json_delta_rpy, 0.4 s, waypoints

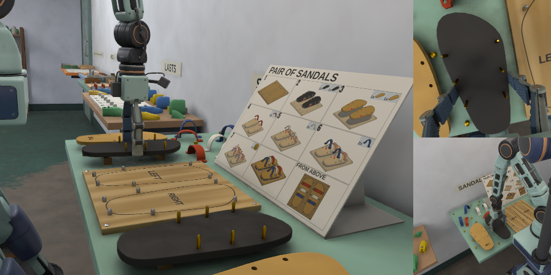R 338 107 36, 0 0 -100, -1 -100 0, 106. Base. Camera 122 -788 283, 42 88 -23, 91 -42 5

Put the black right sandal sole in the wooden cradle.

{"arm": {"position": {"x": 1.7, "y": -69.7, "z": 31.4}, "rotation": {"roll": 0.1, "pitch": 0.0, "yaw": 0.0}, "grip": 0.73}}
